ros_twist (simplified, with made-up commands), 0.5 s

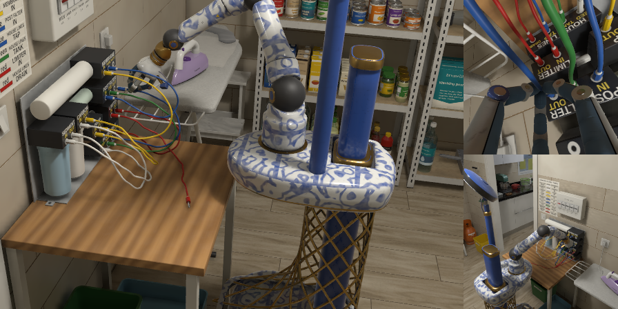R 628 -187 218, 61 0 -79, 68 52 52, 3, tips 0 -10 144, 10 6 143, -7 3 143. Base. Camera -54 1747 1075, 14 -87 -48, -98 -18 4

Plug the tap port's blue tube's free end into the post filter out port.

twist: {linear: {x: 0.013, y: 0.002, z: 0.003}, angular: {x: 0.00, y: 0.00, z: 0.00}}
gripper: {position: 0.015}
thumb: {thumb_x: 0.000, thumb_y: 0.053, thumb_z: -0.032}
index: {index_x: -0.062, index_y: -0.036, index_z: -0.046}
middle: {middle_x: 0.062, middle_y: -0.034, middle_z: -0.046}
cmd_vel: {linear: {x: 0.000, y: 0.000}, angular: {z: 0.000}}
